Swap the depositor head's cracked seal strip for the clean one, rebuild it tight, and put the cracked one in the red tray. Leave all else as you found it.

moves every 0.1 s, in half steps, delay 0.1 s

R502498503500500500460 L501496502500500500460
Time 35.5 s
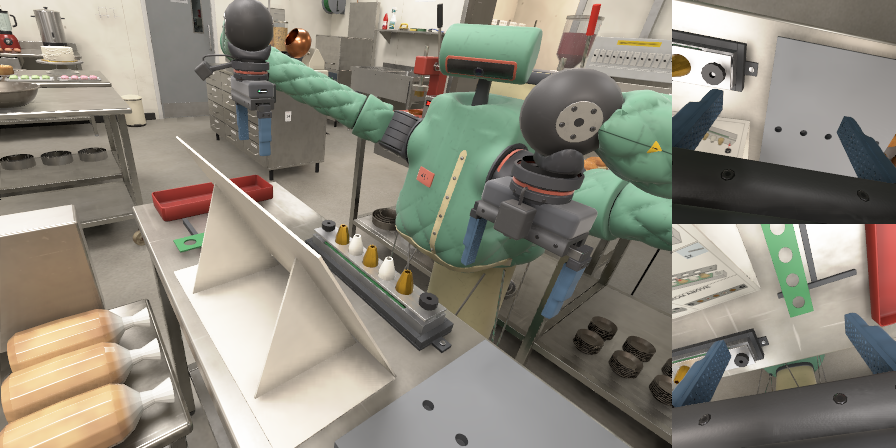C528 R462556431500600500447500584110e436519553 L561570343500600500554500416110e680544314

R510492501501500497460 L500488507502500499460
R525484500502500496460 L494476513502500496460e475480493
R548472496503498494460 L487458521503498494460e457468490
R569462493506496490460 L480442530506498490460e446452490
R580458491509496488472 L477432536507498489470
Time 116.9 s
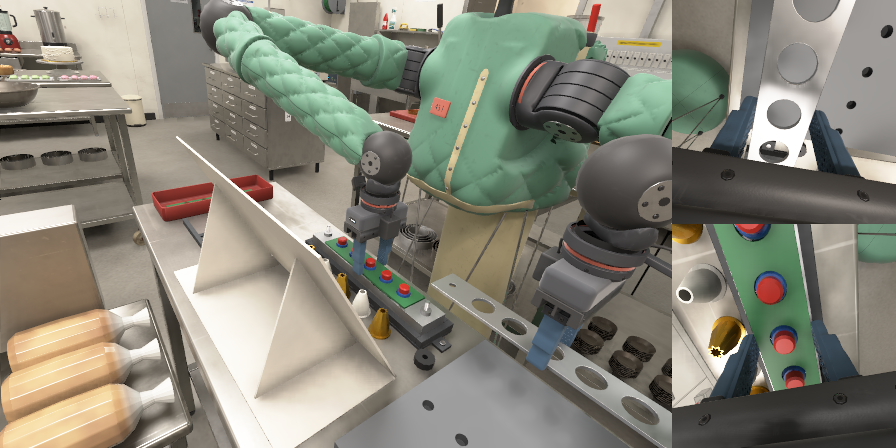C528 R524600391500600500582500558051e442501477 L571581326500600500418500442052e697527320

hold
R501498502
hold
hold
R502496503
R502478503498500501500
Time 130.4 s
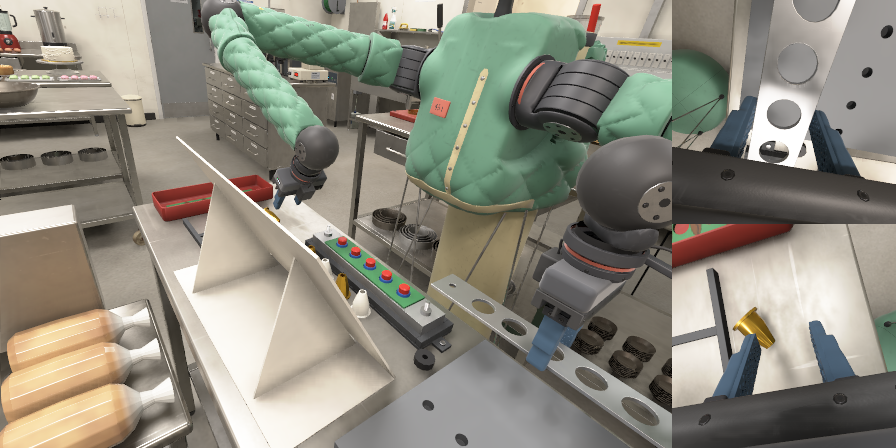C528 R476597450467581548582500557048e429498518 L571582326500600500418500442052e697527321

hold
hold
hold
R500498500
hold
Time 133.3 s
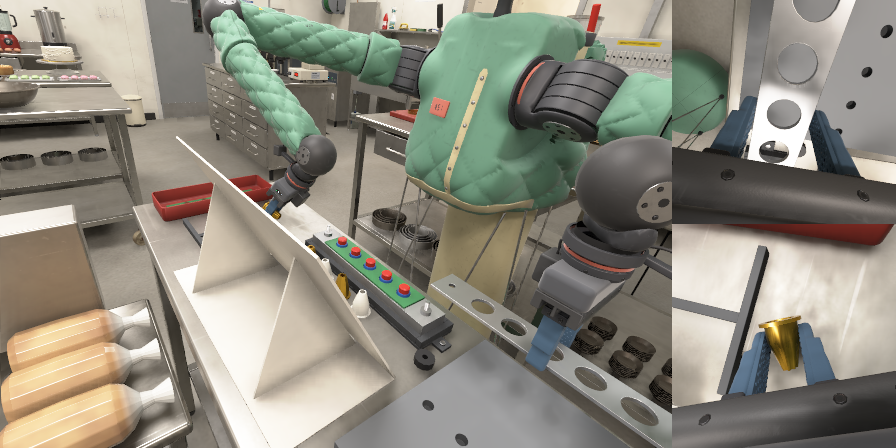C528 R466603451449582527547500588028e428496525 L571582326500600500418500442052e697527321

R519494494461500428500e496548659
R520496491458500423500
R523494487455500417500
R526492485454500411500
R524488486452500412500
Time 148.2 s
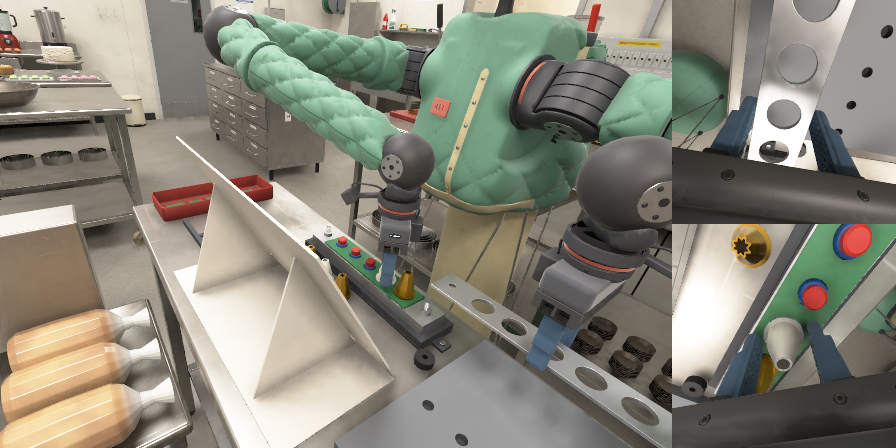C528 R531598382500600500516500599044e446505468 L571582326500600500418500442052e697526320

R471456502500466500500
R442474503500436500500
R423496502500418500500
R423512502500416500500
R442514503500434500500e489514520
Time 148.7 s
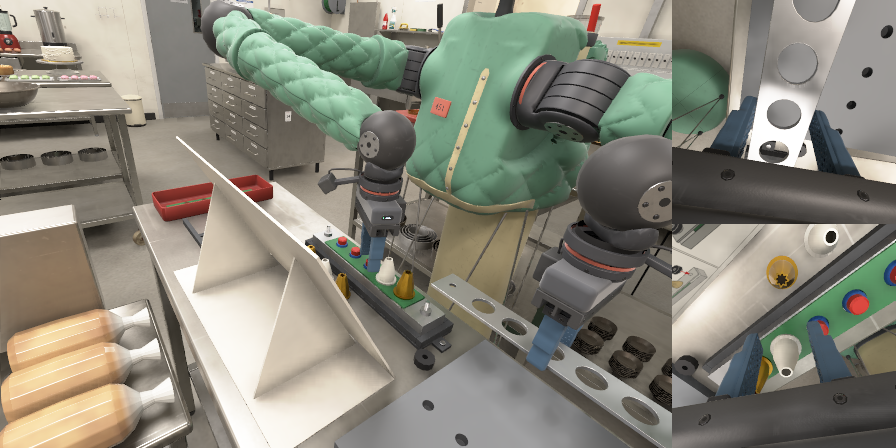C528 R520590382500600500475500597044e441503476 L571581326500600500418500442052e697526320

R463506503500456500500e494508510
R485500502499478503500e498508501
hold
R501498502500500500500
hold
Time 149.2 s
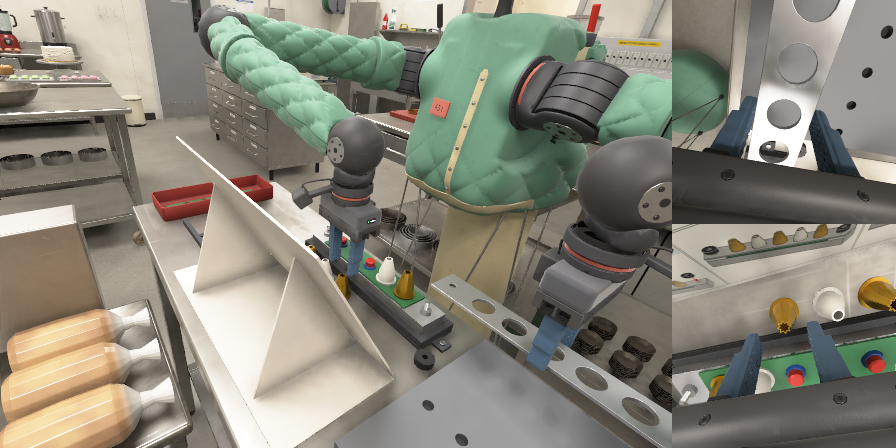C528 R511593382499600500442500582044e439505481 L571582326500600500419500442052e697527321

R499500503500500500500
R500514504
R502530503
R502548503
R502558503
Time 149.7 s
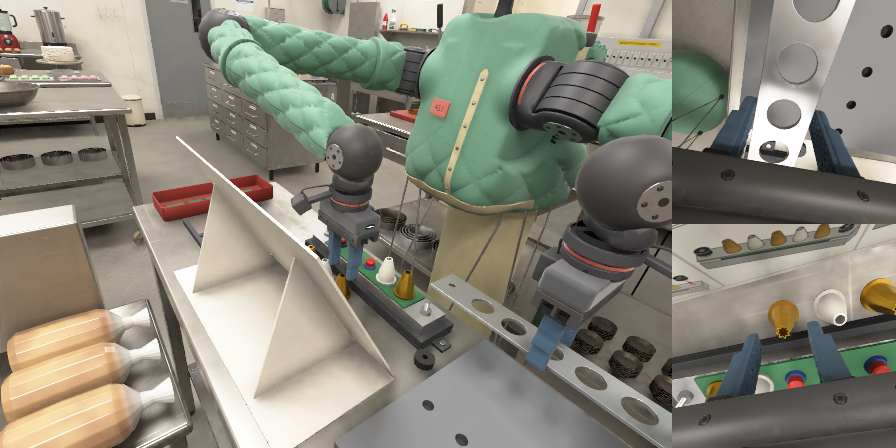C528 R510597382500600500442500582044e439507480 L571582326500600500418500442052e697527320

R502548503
R502532503499500498500
R501514502
R499502503500500500500
hold
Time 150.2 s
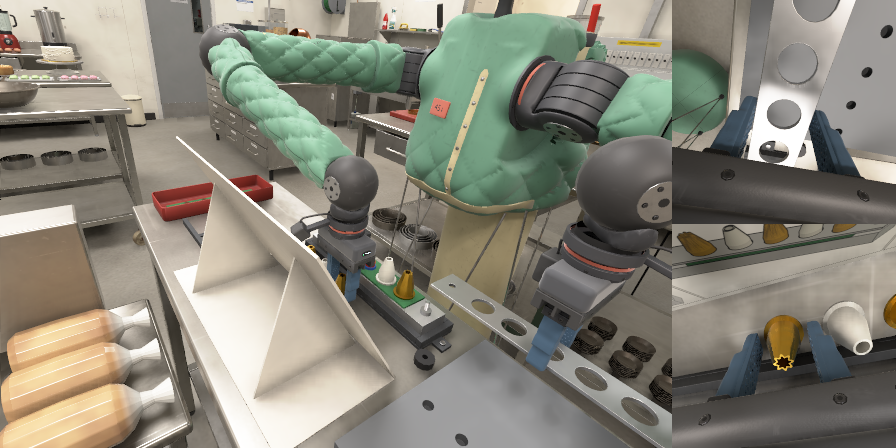C528 R511608382501600500442500582044e439514479 L571582326500600500418500442052e697527320

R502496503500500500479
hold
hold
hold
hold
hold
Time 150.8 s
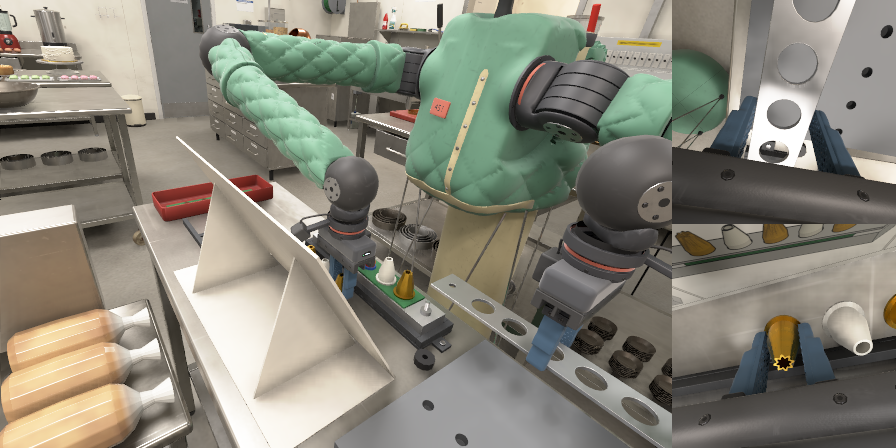C528 R511608382500600500442500582028e439514479 L571582326500600500418500442052e697527320

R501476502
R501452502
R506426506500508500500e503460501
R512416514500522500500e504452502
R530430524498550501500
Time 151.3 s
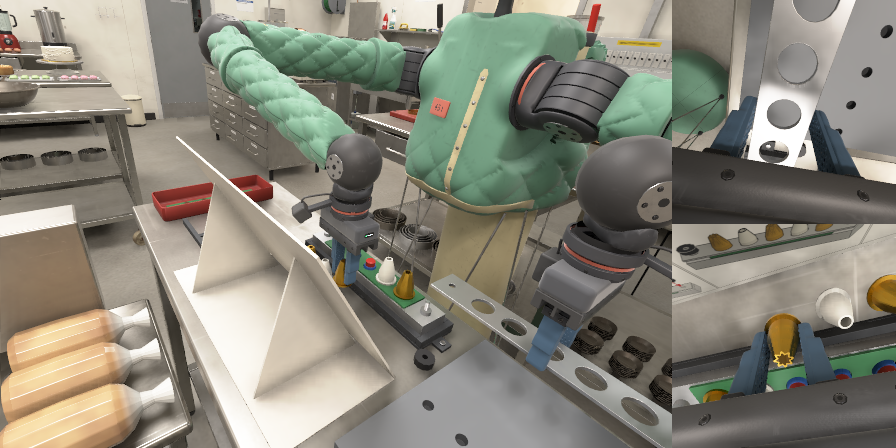C528 R511597382500600500446500584029e439509480 L571581326500600500418500442052e697527320

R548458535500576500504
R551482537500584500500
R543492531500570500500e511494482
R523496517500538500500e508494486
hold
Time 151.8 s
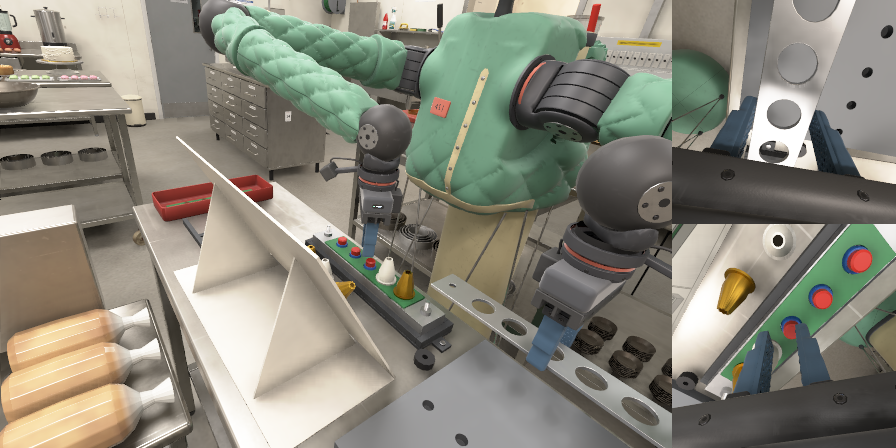C528 R522589390499600500505500600023e440501480 L571582326500600500418500442052e697527320

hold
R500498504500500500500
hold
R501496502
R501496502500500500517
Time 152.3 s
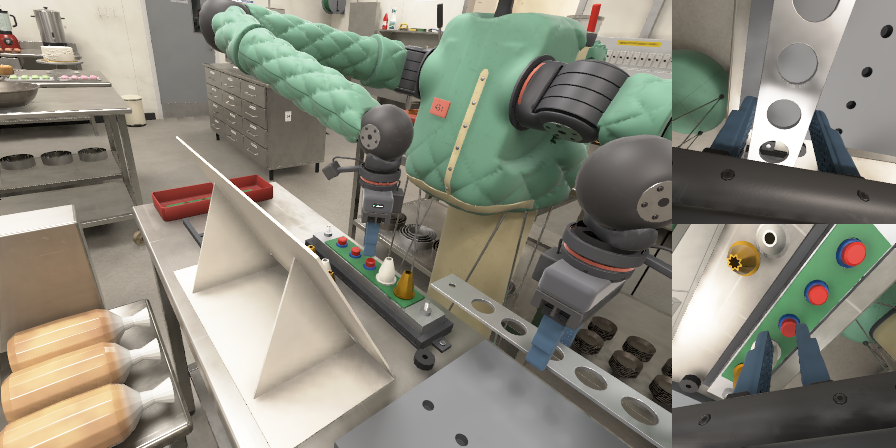C528 R522589390500600500507500600023e440500480 L571582326500600500418500442052e697527320

R493498500500510500500
R482500497500524500500
R467504491500546500500
R453506486500564500500
R444508483499574498500
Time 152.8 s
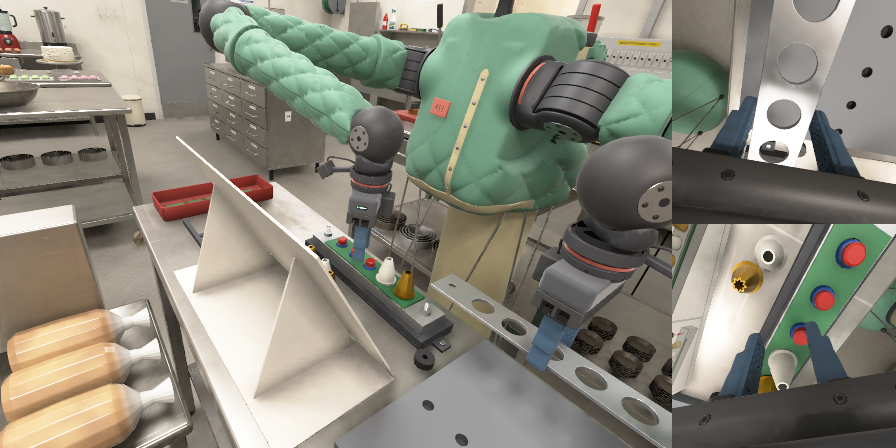C528 R517590388500600500532500595040e440500481 L571582326500600500418500442052e697527320

R444508483499574498500e497506506
R455506486500560500500e500502500
R470500492501542502500e499508498
R485500497498522501500e499510498
R496498500498508501500
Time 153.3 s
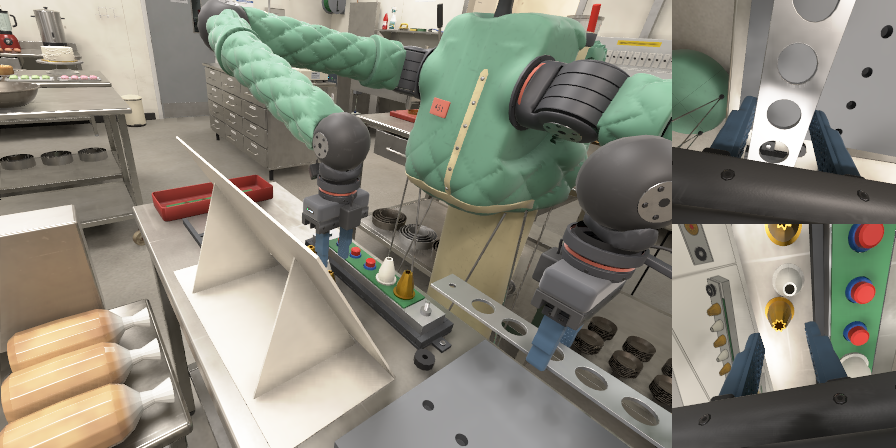C528 R505592384500600500576499564040e438501485 L571582326500600500418500442052e697527320

hold
hold
R499518503500498500497
R498538501
R500554500
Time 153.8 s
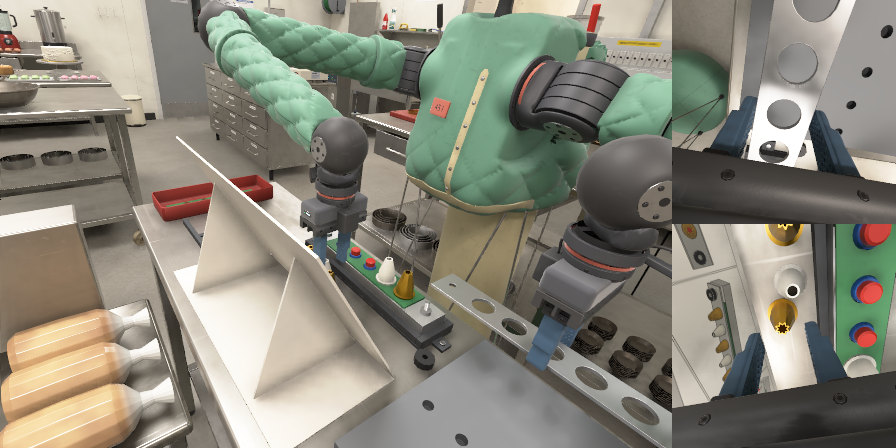C528 R505595384500600500577500564040e438502485 L571581326500600500418500442052e697527320

R500556500
R501548502
R500534504
R500514504
hold
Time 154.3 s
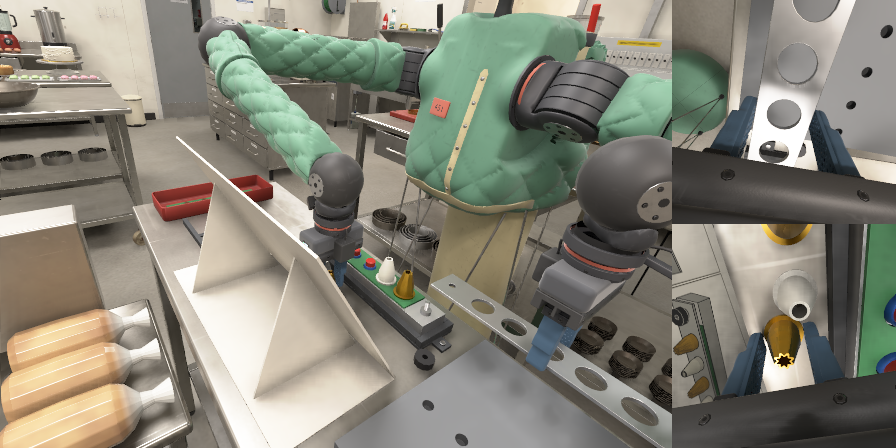C528 R504608383500600500577500564037e438510482 L571582326500600500418500442052e697527320

hold
R501498502498500501486
hold
R501496502500500500500
hold
hold
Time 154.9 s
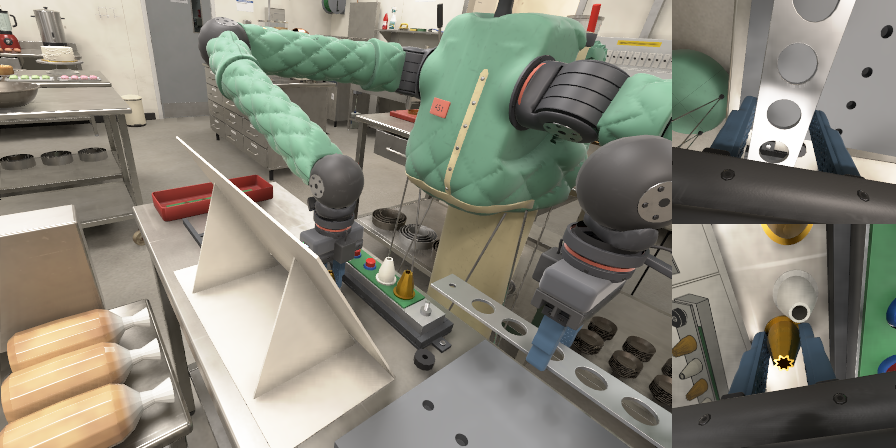C528 R504608383500600500577500564029e438511482 L571582326500600500418500442052e697527320

hold
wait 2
R500478504
R502456503
R505432504e504464500
R514418508
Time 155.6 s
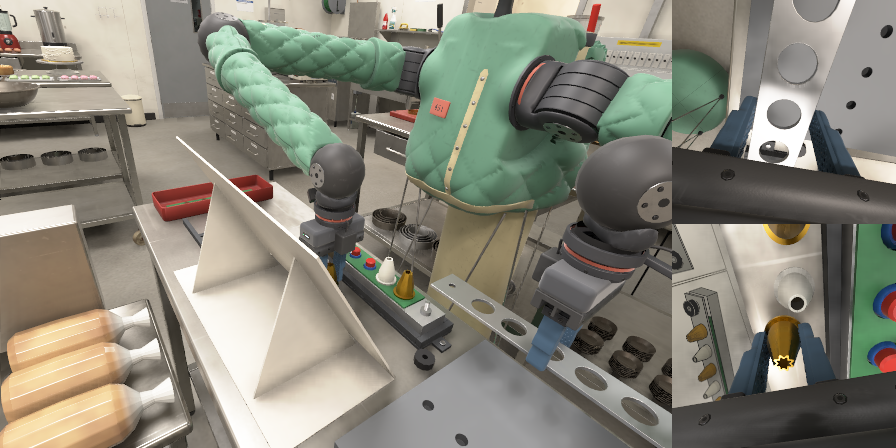C528 R505602383500600500577500564029e437508483 L571582326500600500418500442052e697527320

R540430518
R570454529
R582478534
R579492533
R552512523e510508473
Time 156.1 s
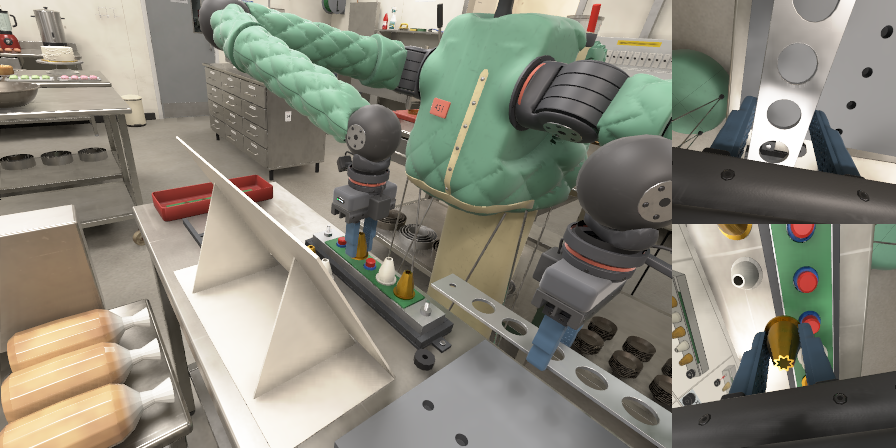C528 R520589389500600500577501564029e440499482 L571582326500600500418500442052e697527320

R523528512e505516481
R503528505
R499520503
R501516502
R502514503500500500515
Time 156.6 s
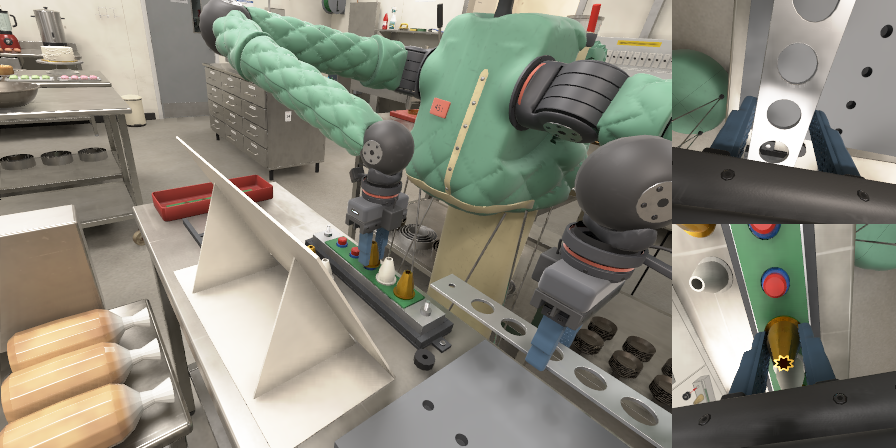C528 R524596391500600500577500564029e441501478 L571582326500600500418500442052e697527320

R502508503
hold
hold
hold
hold
R499476503
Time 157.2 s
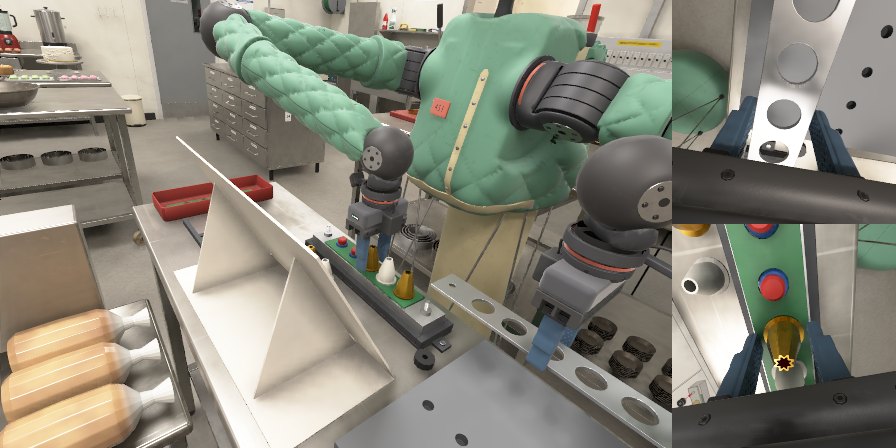C528 R524598391500600500577500564044e441503477 L571582326500600500418500442052e697527320

R498456504500496500500
R484454504498470501500
R471464505498440501500
R457482506500418500500e487504526
R453502506500410500500e488514523
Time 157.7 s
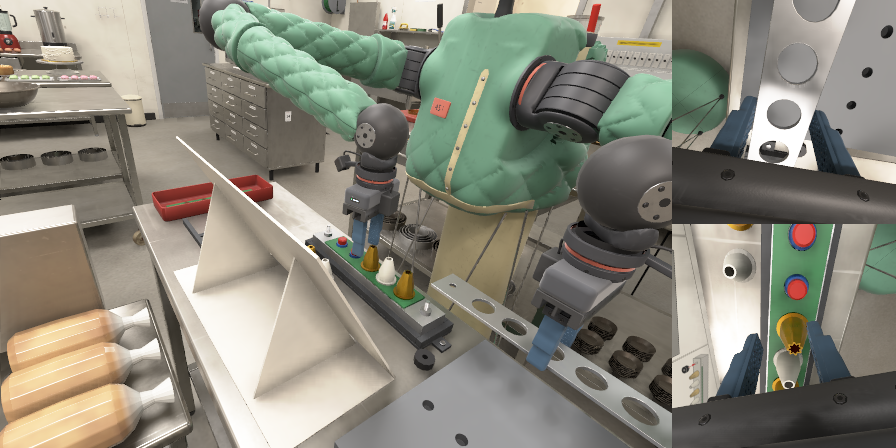C528 R520589392500600499554501584044e439499482 L571581326500600500418500442052e697527320

R450510505500404500500e486520524
R453510506500404500500
R454508508500406500500
R458508508500412500500
R466506505500430500500
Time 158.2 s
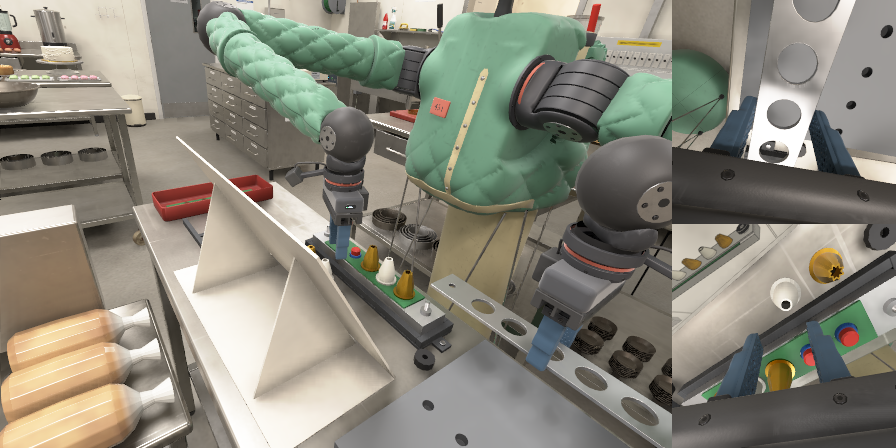C528 R507592393500600500469500595044e435503491 L571582326500600500418500442052e697527320

R479504503498454501500e499504503
R490500503499476503500e501498497
R498496504
R502496503500500500500
hold
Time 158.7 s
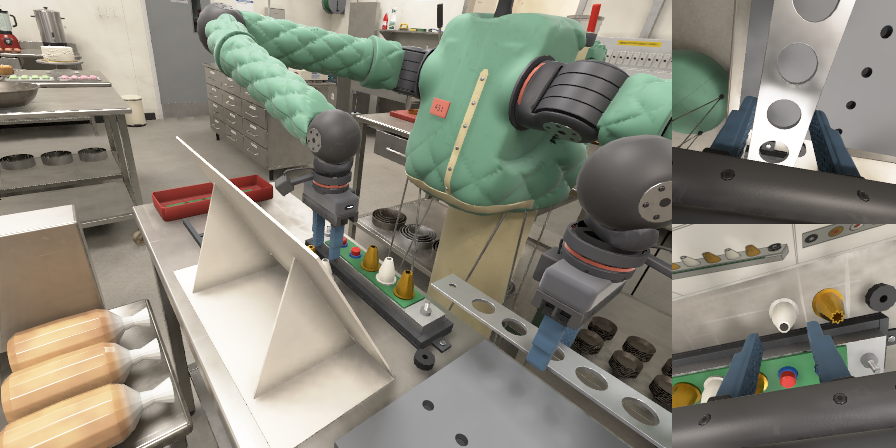C528 R502593393500600500442500581044e434503494 L571582326500600500418500442052e697527321

R499500503
R499514503
R502530503
R502548503
R501558502
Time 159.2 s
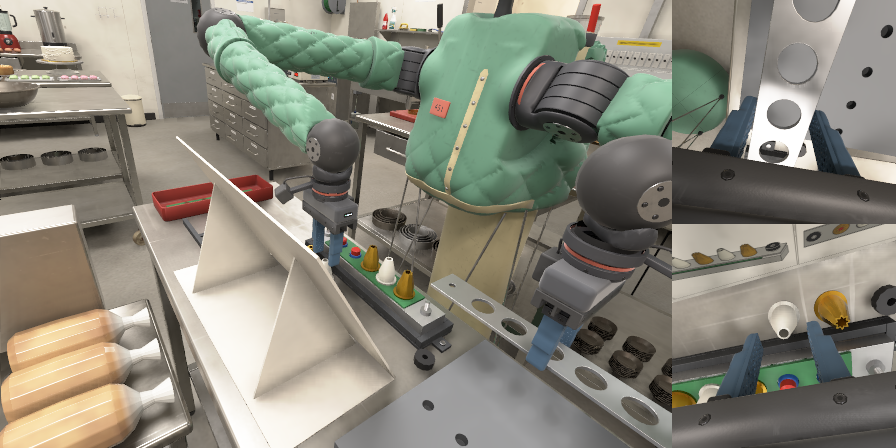C528 R502598393500600500442500582044e434506493 L571582326500600500418500442052e697527320

R502550503
R501532502500500500500
R502514503
R502502503
R499496503
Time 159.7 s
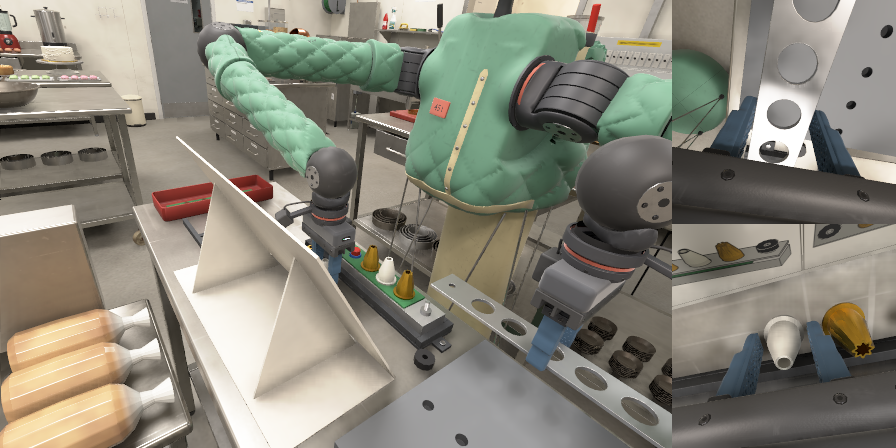C528 R503608393500600500442500582044e434513492 L571582326500600500418500442052e697527320

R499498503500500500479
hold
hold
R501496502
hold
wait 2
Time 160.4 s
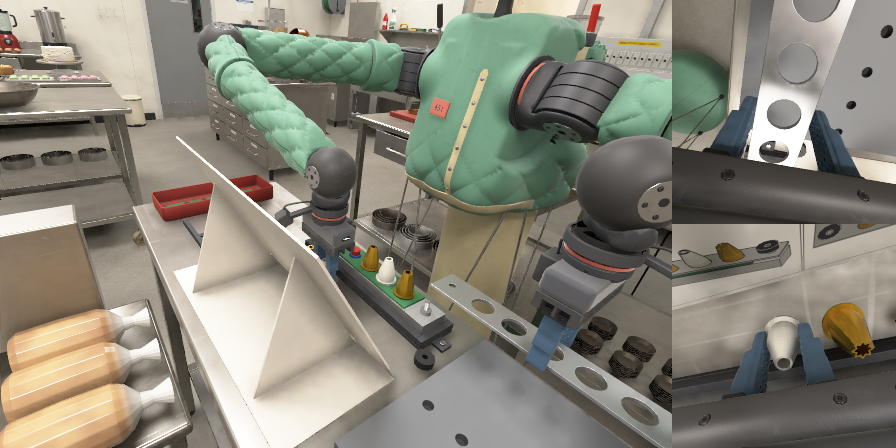C528 R502608393500600500442500582028e434513492 L571582326500600500418500442052e697527320

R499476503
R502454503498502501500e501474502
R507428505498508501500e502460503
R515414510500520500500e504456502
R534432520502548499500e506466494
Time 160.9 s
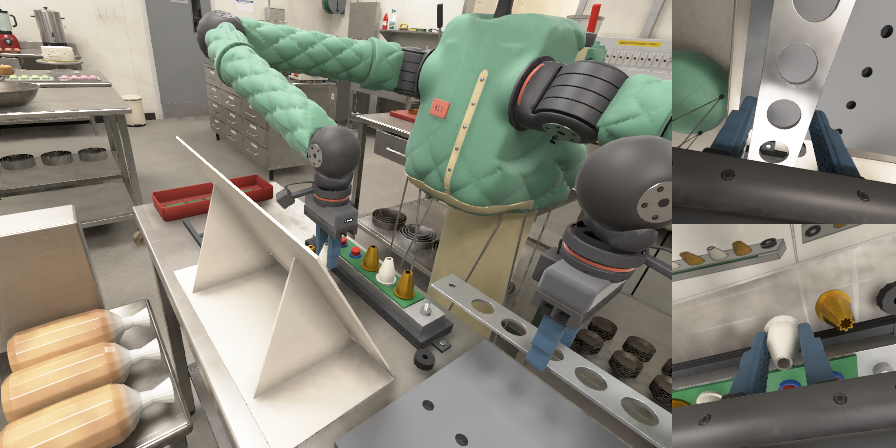C528 R503597393500600499446500584029e434507493 L571581326500600500418500442052e697527320

R553458528500576500500e508476486
R559482531500586500500e508488482
R554494527499580498500e509494479
R536512519499554498500
R519526512500528500500
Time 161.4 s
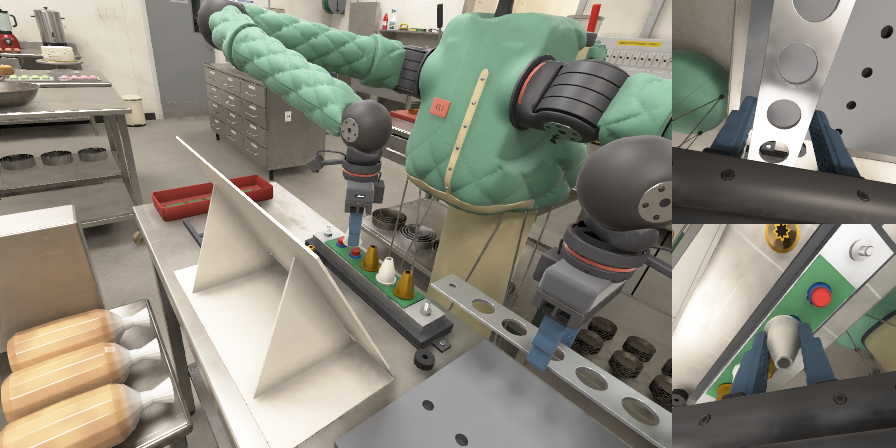C528 R516590400500600499509501600028e436499491 L571582326500600500418500442052e697527320

R507528508
R502522503500502500500
R499518503
R501516502500500500516
R501508502
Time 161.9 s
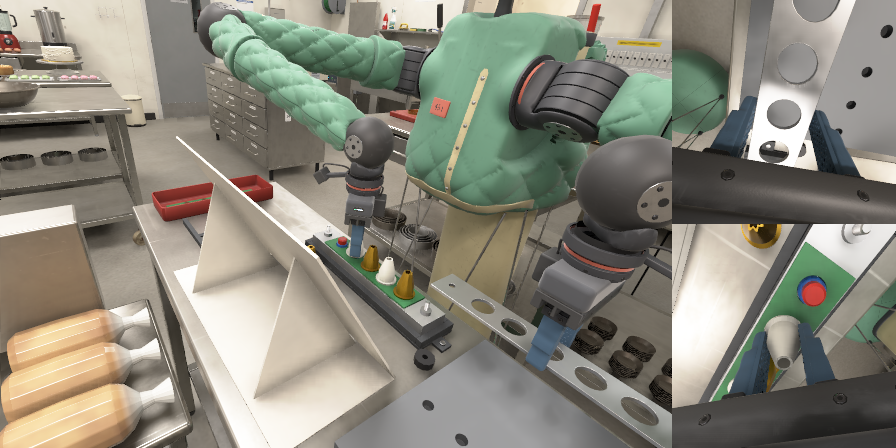C528 R517597401500600500517500599028e436503489 L571582326500600500418500442052e697527320

hold
hold
hold
hold
R502472503
R496452505500494500500
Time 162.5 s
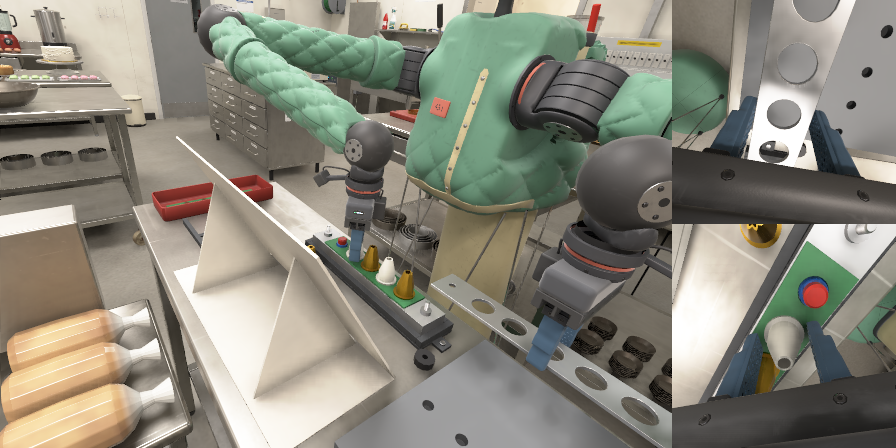C528 R518597400500600500517500599044e436504489 L571582326500600500418500442052e697527320

R467456510500466500500
R433476515500434500500
R414496519500418500500e479508560
R416512518500418500500e483514551
R435514514500436500500e486514540
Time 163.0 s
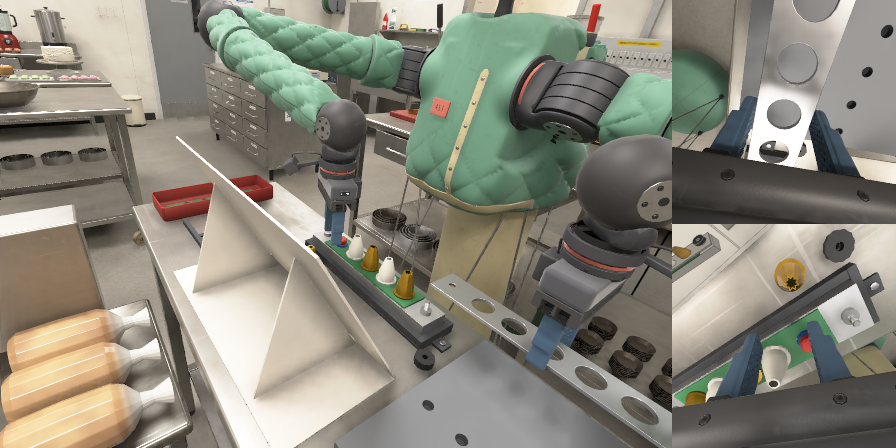C528 R503591403500600500468500595044e432501500 L571581326500600500418500442052e697527320

R455508510500456500500
R478502506498476501500
hold
hold
hold
